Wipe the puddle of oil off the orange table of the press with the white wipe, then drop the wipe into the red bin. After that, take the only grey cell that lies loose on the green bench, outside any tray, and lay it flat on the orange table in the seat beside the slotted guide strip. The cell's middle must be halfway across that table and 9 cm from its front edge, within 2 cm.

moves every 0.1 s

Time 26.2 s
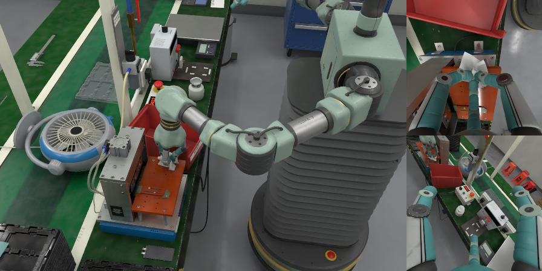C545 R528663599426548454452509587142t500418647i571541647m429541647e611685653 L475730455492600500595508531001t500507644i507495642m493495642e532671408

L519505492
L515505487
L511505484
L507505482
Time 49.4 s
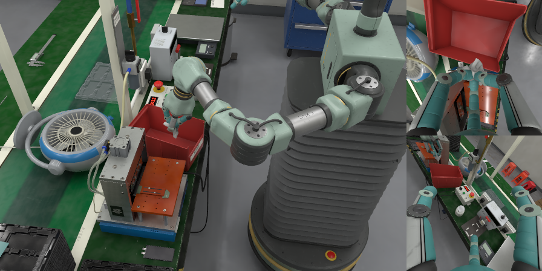C545 R528663599426548454451509587142t500418647i571541647m429541647e612685653 L477714479473595514592521532001t500507643i508496643m492495643e530666412

L498507531514500519500
L498511530513500519500
L498519528513500518500
L499524525512500516500
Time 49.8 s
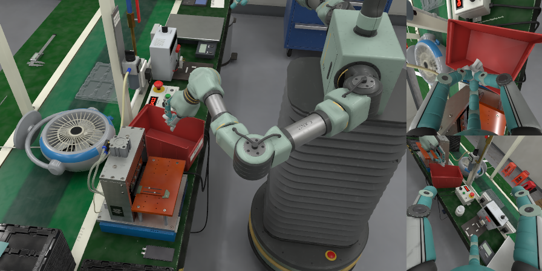C545 R528663599426548454451509587142t500418647i571541647m429541647e612685653 L475719490452583528585536537001t500507643i508496643m492495643e532678410

L499523519510500513500
L500518512507500509500
L500510506t500494495i489506492m511507492
L501505501t500512501i506496500m494497500
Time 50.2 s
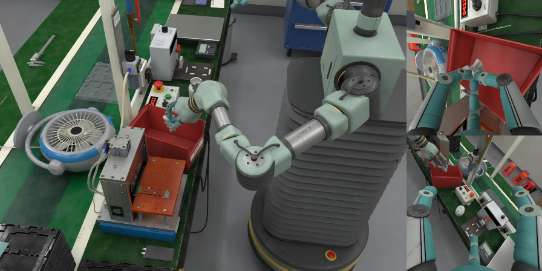C545 R528663599426548454451509587142t500418647i571541647m429541647e612685653 L474725495444576535582542540001t500508643i508496643m492496643e534687409

L501501500t500524503i519489503m481489503
L501501499t500525503i522487504m478487504
Lm482489504
L501498499i508495502m492495502
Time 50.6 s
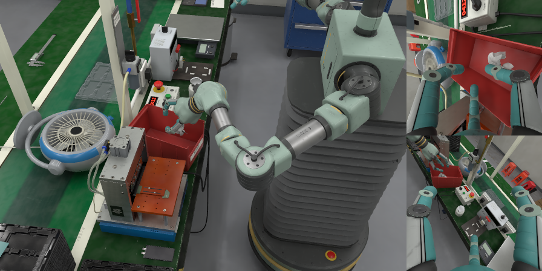C545 R528663599426548454452509587142t500418647i571541647m429541647e612685653 L474726495444575535582542540046t500532646i526485646m473485646e534688409

L501497499t500501500
L501494499
L503488497
L504479494
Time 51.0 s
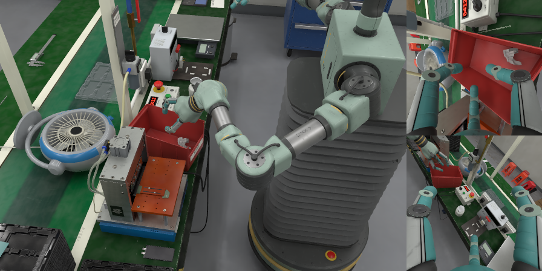C545 R528663599426548454452509587142t500418647i571541647m429541647e612685653 L475723494444575535582542540051t500533646i529483647m471483647e534687409

L507468487
L509459481
L512457474
L513462471
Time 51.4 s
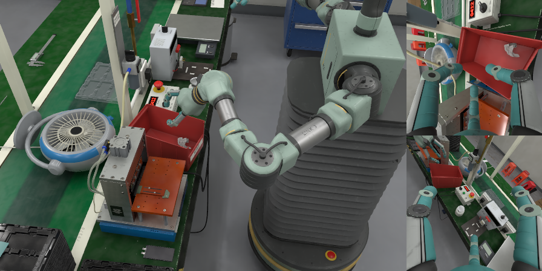C545 R528663599426548454451509587142t500418647i571541647m429541647e612685653 L478710488444575535581542540050t500533646i529483647m471483647e536679404

L511472474
L508481481500500500500
L504490489
hold
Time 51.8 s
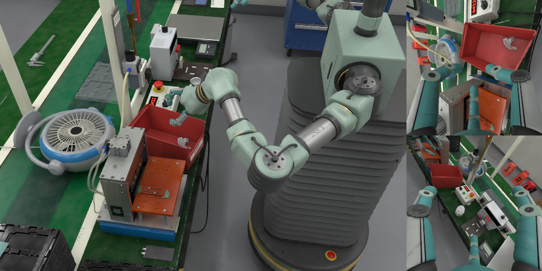C545 R528663599426548454452509587142t500418647i571541647m429541647e612685653 L480704481444575535581542540050t500533646i529483647m471483647e540675398

hold
hold
hold
L501496486501496500500t500493500i492505499m508505499
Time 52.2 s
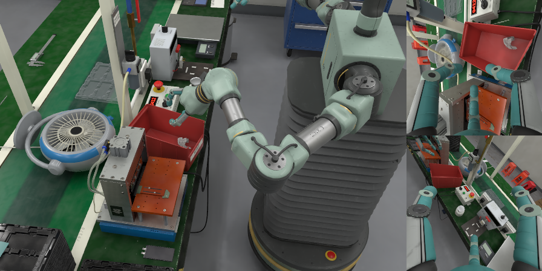C545 R528663599426548454451509587142t500418647i571541647m429541647e612685653 L480704481444575535581542540050t500533646i529483647m471483647e541675398

L500494471503492500500t500489500i489507499m511507499
L500492453504486499500t500489501i489507500m511506500
L499493444506483498500t500489500i489506500m510506500
L498494440507481497500t500488500i490505500m510506500
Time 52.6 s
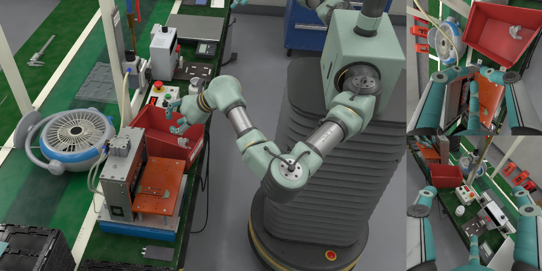C545 R528663599426548454451509587142t500418647i571541647m429541647e612685653 L479701465440574529574538556022t500519647i516491647m483490647e548674390

L497495440507480497500t500494498i492504497m507504497
L496496443507480496500t500498500i497502500m503501500
L495498445508479496500t500497499i495503498m505503498
L494501448509479496500t500489495i487508493m513508493
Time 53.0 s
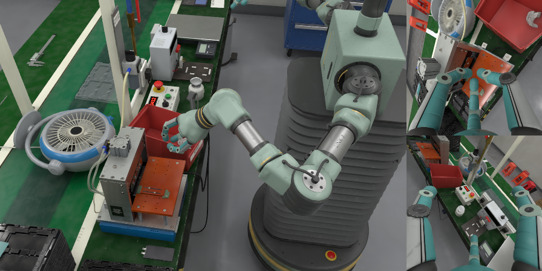C545 R528663599426548454452509587142t500418647i571541647m429541647e612685653 L477701444437575521559528576008t500513646i510494646m490494646e558673381

L494502451509479496500t500499500i499501500m501501500
L494504454509480495500t500494497i491505495m508505495
L493506456509481495500t500503503i504497503m496497503
L492507458510481495500t500499500i498500500m501500500
